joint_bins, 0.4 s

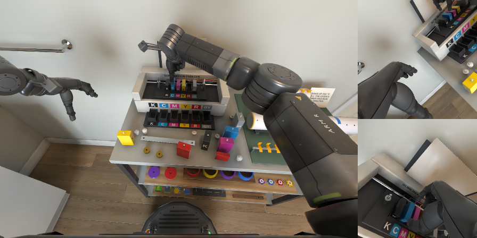R joints 88 1 -81 56 51 -76 60, 646 30 172, 0 0 -100, 100 -7 0, 30, tips 15 16 124, 15 77 125, 6 44 74, -10 40 66, -22 39 60. L joints 42 74 -27 118 72 -74 22, 438 342 193, 0 0 -100, -97 25 0, 96, tips 15 12 123, 21 -106 124, 4 -106 125, -13 -107 122, -28 -104 102. Torso joints 318. Base. Head 0 50. Camera 81 3 563, 62 0 -78, 0 -100 0

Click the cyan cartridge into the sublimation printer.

127 128 127 128 127 129 127 17 128 137 128 128 120 128 128 128 128 128 128 128 128 128 128 128 128 128 128 128 128 128 255 128 128 128 128 128 128 128 128 128 128 128 128 128 128 128 128 128 128 128 128 128
